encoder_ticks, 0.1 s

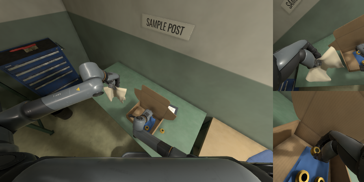R joints 2 9 -55 75 -43 -77 109, 451 -89 67, 18 -12 -98, 75 -63 21, 19, tips 17 28 124, 25 66 125, 6 61 124, -13 57 121. L joints 30 65 -41 135 43 -70 45, 501 130 393, 0 0 -100, -91 42 0, 0, tips 12 -37 124, 24 -51 125, 6 -54 126, -13 -48 121. Torso joints 888. Base. Head 0 52. Camera 125 0 835, 61 0 -79, 0 -100 0
2071,2154,1426,2900,1555,1172,3289,19,17,28,124,25,66,125,6,61,124,-13,57,121,2389,2790,1580,3590,2539,1257,2564,0,12,-37,124,24,-51,125,6,-54,126,-13,-48,121,888,0,0,2048,2048,2640

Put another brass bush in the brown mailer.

2074,2149,1427,2875,1556,1184,3303,4,20,47,118,24,50,120,6,57,122,-14,57,121,2390,2790,1580,3590,2539,1256,2564,0,22,-74,105,22,-31,115,6,-40,119,-13,-48,121,888,0,0,2048,2049,2640
